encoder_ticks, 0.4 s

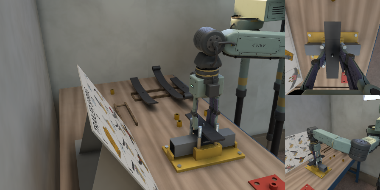R joints -92 98 82 99 81 96 84, 609 341 115, 1 0 -100, -100 3 -1, 41. Torso joints 620. Base. Camera 995 984 515, -27 -88 -39, -95 30 -3
1003,3164,2981,3172,2966,3143,3002,41,620,0,0,2048

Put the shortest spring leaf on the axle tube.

1002,3158,2989,3177,2974,3135,3000,30,620,0,0,2048
